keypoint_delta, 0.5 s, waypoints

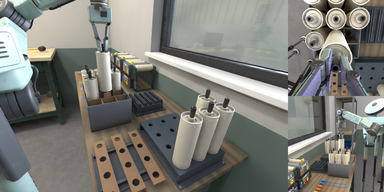R -181 77 634, -1 100 1, 90 0 44, 13. Base. Camera 403, 2 44 90, 100 -5 0

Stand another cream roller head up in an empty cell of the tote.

R500562500511500505489500494 B500500500
